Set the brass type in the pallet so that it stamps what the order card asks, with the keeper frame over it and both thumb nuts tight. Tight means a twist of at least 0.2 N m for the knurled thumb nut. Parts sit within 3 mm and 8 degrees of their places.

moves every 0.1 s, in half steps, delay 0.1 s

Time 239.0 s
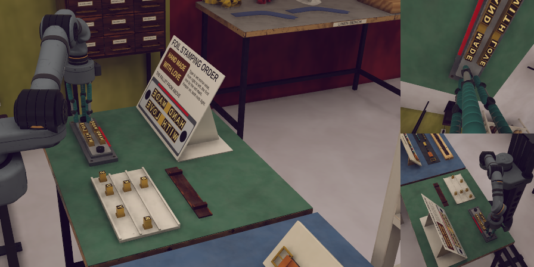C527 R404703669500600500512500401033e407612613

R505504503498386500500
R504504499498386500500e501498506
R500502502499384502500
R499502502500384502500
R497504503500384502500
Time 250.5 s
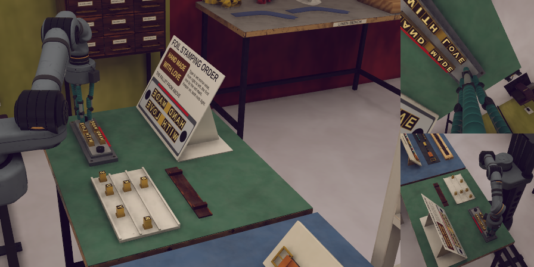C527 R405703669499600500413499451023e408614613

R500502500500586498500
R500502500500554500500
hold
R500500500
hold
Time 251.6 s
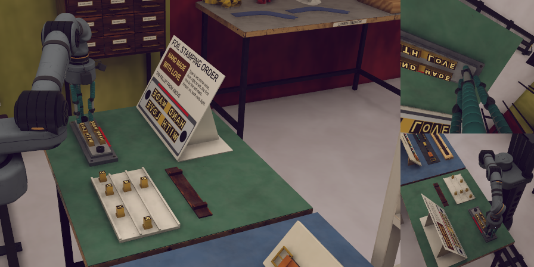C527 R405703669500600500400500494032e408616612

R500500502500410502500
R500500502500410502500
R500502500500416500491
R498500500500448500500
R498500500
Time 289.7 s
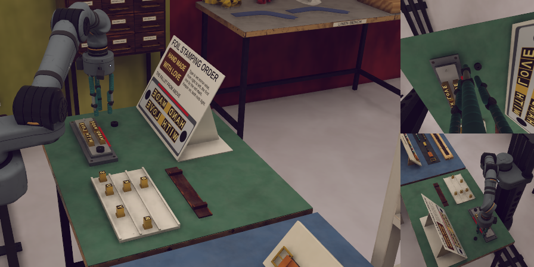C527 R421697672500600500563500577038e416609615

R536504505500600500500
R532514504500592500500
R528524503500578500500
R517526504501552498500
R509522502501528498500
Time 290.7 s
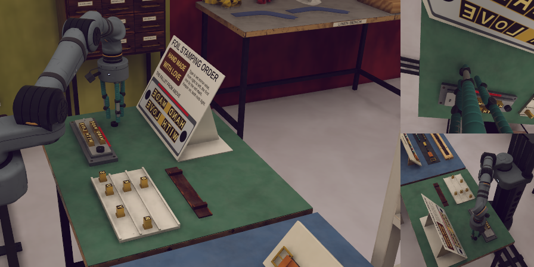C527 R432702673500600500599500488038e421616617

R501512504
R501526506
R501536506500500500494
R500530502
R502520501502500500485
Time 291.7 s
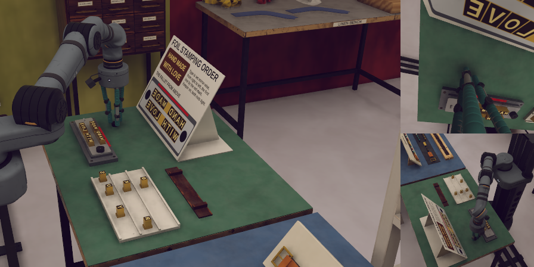C527 R431707675499600501599501488024e422619619

R499496496498484499500
R488468495498460499500
R474442496500434498500
R466446494500412498500
R463470493500402500500e480474493
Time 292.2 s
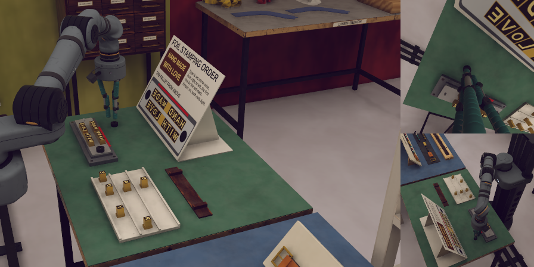C527 R428700674500600501597500526015e420614617

R465490492498400500500e482488492
R465496492498398500505
R463500493498398500500
R462500495500398500500
R464500495500398500497
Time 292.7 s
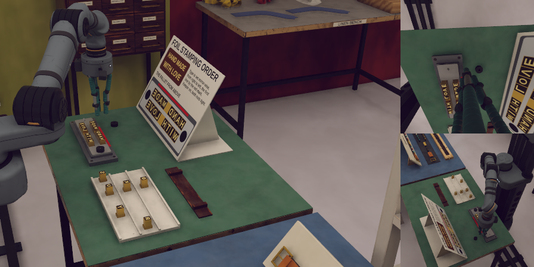C527 R418697672500600500535500594020e414609615

R465500492498398500500
R463500493499398502500
R461500493499400502500
R466502494500408500500e483500496
R472504495500422500500
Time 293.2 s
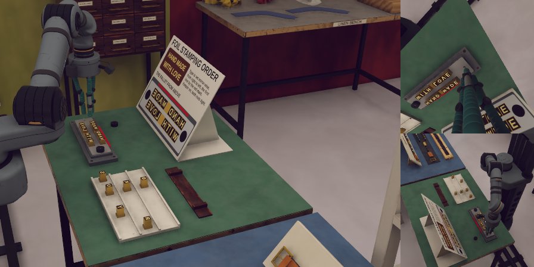C527 R408697670500600500445500583017e409605614

R483510496500448500500
R491516498500472500500
R496512499
hold
hold
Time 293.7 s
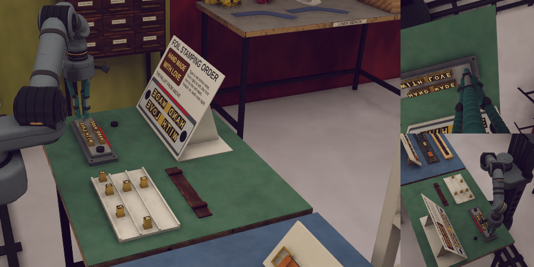C527 R404700669500600500420500560017e407606614

hold
R502490501498506500500
R506482500500518500500
R515484502500542500500
R525490502500566500521
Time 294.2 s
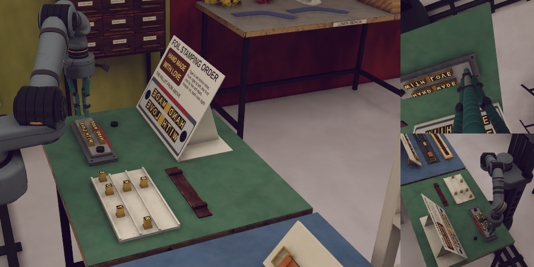C527 R405698669500600500426500568017e407605614

R533496506500586500500
R536500505500596500500
R536500505500600500500
R536500505500602500500
R536502505500602498500e519516501
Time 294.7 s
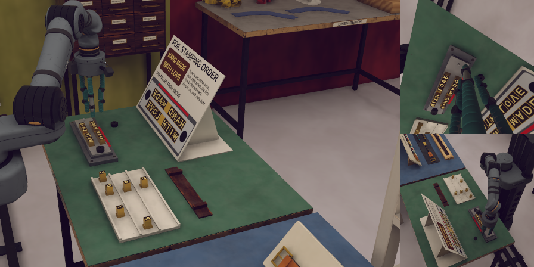C527 R414697671500600500502500600038e412606615

R536502505500602498500
R536500505501602498500
R536500505502602500500
R536500503500602500500
R538502505500600500500
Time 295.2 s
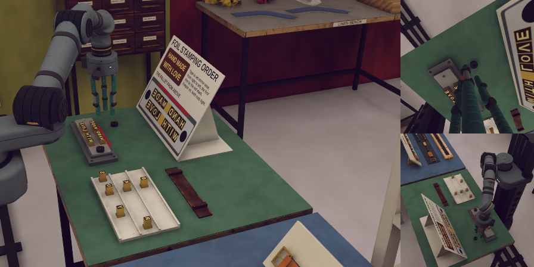C527 R424697672500600500583500556038e417609615

R532514504500592498500
R528524503500578498500e515528502
R517526504502552500500
R511522501502528500500
R502512500
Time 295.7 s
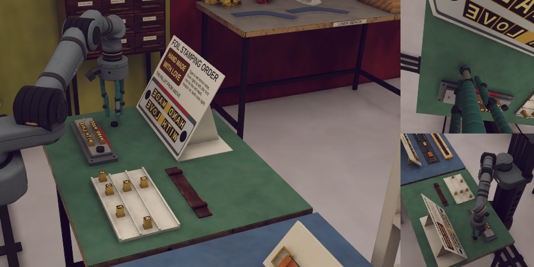C527 R431701673500600500600500490038e421615617

R500504500500502500500
hold
hold
R500506502
R501512504
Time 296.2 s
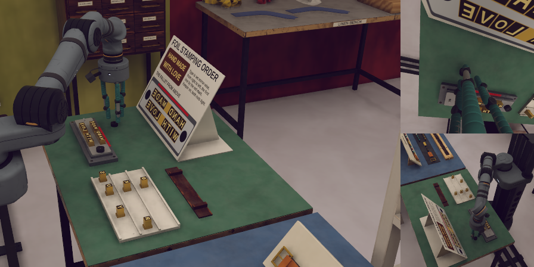C527 R432703673500600500599500488038e422616617

R501526504
R500536502500500500494
R500530502
R502520500501500498485
R506520499500500498500
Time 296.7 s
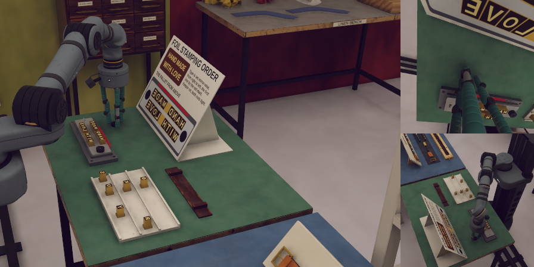C527 R431708674499600500599501488030e422619618

R510518498
hold
R508518498498500499490
R505510497497494497490
R499496496499482496500
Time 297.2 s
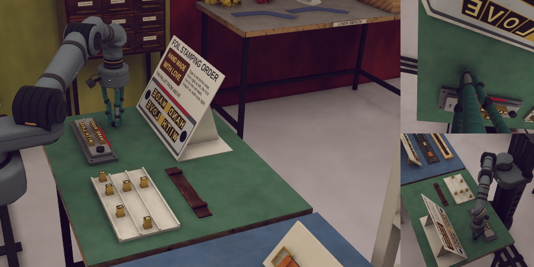C527 R431707674499600501599501489023e422619618

R486470495500458498500
R476442496500434500500
R466446496500414500500
R464470495498404500500
R464490495498400499500
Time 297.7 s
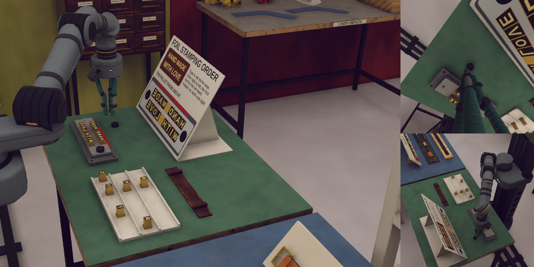C527 R427699673500600501594500535014e419612616

R464496495498398500505
R463498493498398500500e481494499
R463500493500398500500e482498494
R463502493500398500497
R464500495499398502500
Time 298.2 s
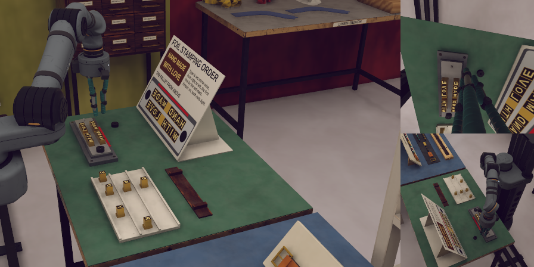C527 R416697671501600500517499599019e413608615

R462500495499398502500
R464500495500400500500
R467502494500408500500
R472504495498422500500
R481510497498448500500
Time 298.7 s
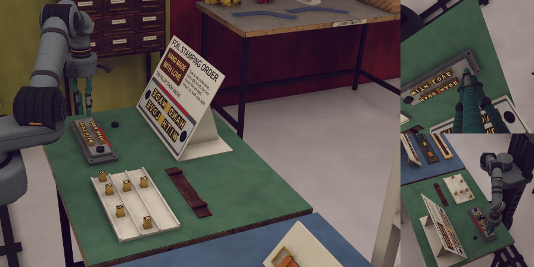C527 R406698669500600500433500574017e408605614

R489516499500472500500
hold
hold
hold
R500500502500500500500
hold
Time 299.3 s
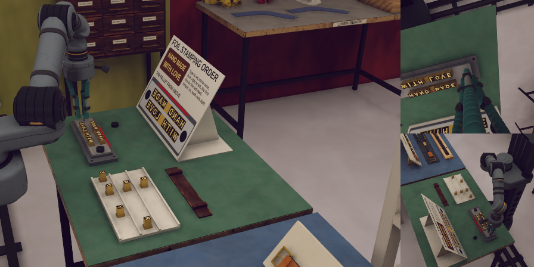C527 R404700669500600500420500560017e406606614

hold
R502490500500506500500
R506482500500518500500
R515484502500542500500
R524492504500566500521
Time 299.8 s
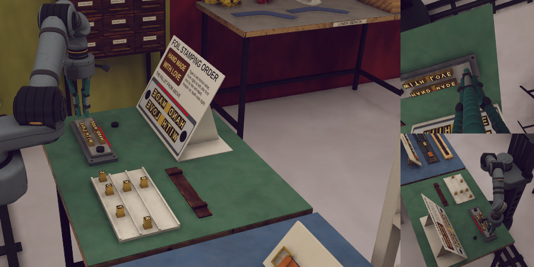C527 R405698669500600500424500565017e407605614

R530498505500586500500e518510498
R534500506500598500500e520512499
R534500506500602500500e519510503
R534500506500602500500e520512505
R534500506500602498500e517512504
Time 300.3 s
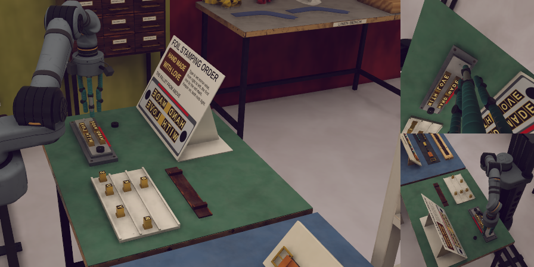C527 R412697670500600500483500599036e411607615

R536500505500602498500e518512499
R536500505501602498500
R536502505502600500500
R534500506502600500500
R534502506500600500500
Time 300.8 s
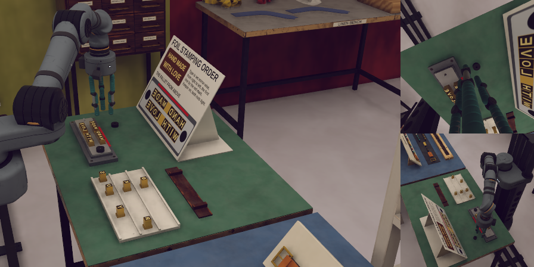C527 R422697672500600500577500564038e416610616

R530514505500592500500
R526524506500578498500
R517526504500552498500
R509522502502528500500
R504514499502512500500
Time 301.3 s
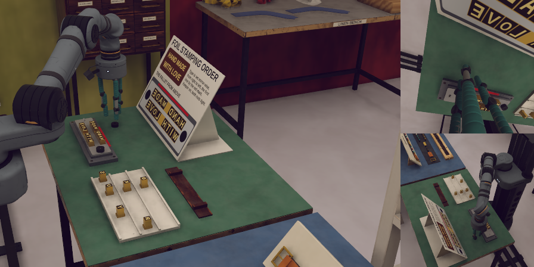C527 R430701674500600499600500493038e420614618

hold
hold
hold
R499504502
R499512502
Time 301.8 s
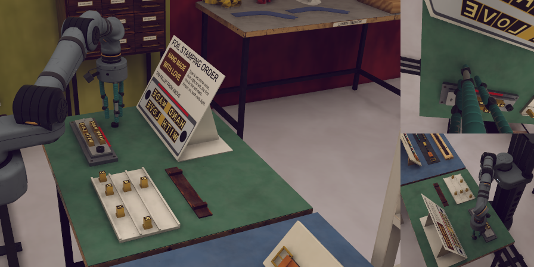C527 R430703674500600500599500487038e421615618

R497526503
R499534502500500500494e501524504
R498530500e501524504
R500518500500500500486
hold
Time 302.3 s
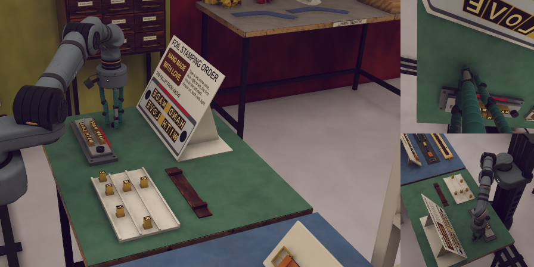C527 R430709674500600500599500487033e421619619

hold
R500502500502500500497
R500500500500498500490
R498490500500492500490
R494478501500482500490
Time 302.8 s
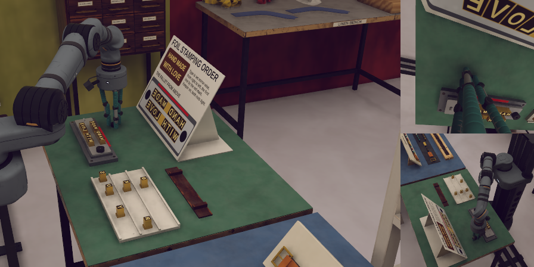C527 R430710674500600500599500488024e421620619

R487456497500458500500
R476440496500434500500
R470450495498414500500
R466472494498404500500
R466490494498400500500
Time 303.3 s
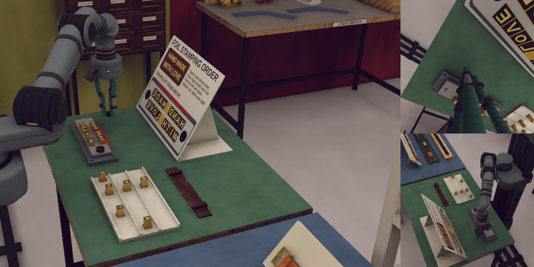C527 R425699673500600501594499535023e418612616

R465496492498398500500
R465498492498398500500e483496496
R466500494499398502500
R467502494499398502500
R466502494500398502500
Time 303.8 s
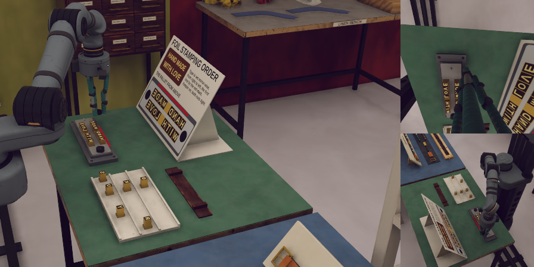C527 R416697671500600500526500597023e413608615

R464500495500398500500
R466498494500400500500
R469500493498408500500
R474504494500422500500
R483510496500448500500
